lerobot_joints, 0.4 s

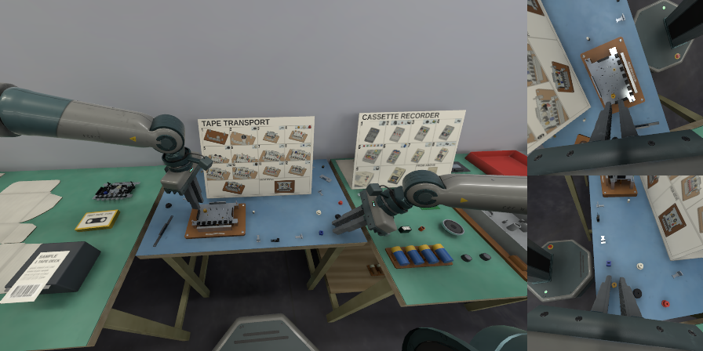R joints 113 77 -136 136 -92 41 -22, 417 -274 24, 13 48 -87, 96 -27 -1, 18. L joints 112 39 -119 122 -83 69 -27, 504 186 87, 0 0 -100, -97 25 0, 16. Torso joints 630. Base. Camera 137 -8 559, 71 -5 -70, -7 -100 0
{"right_j1.pos": 113.4, "right_j2.pos": 76.5, "right_j3.pos": -136.1, "right_j4.pos": 135.5, "right_j5.pos": -91.8, "right_j6.pos": 41.4, "right_j7.pos": -21.6, "right_grip.pos": 14, "left_j1.pos": 112.4, "left_j2.pos": 39.2, "left_j3.pos": -119.1, "left_j4.pos": 122.3, "left_j5.pos": -82.7, "left_j6.pos": 68.9, "left_j7.pos": -26.8, "left_grip.pos": 12, "t1.pos": 630.2, "forward.pos": 0.0, "left.pos": 0.0, "turn_left.pos": 0.0}

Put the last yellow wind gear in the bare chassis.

{"right_j1.pos": 112.0, "right_j2.pos": 76.8, "right_j3.pos": -135.0, "right_j4.pos": 135.4, "right_j5.pos": -92.0, "right_j6.pos": 41.5, "right_j7.pos": -21.8, "right_grip.pos": 0, "left_j1.pos": 121.0, "left_j2.pos": 53.1, "left_j3.pos": -121.0, "left_j4.pos": 122.5, "left_j5.pos": -77.5, "left_j6.pos": 76.0, "left_j7.pos": -23.1, "left_grip.pos": 19, "t1.pos": 630.3, "forward.pos": -0.1, "left.pos": 0.0, "turn_left.pos": 0.0}
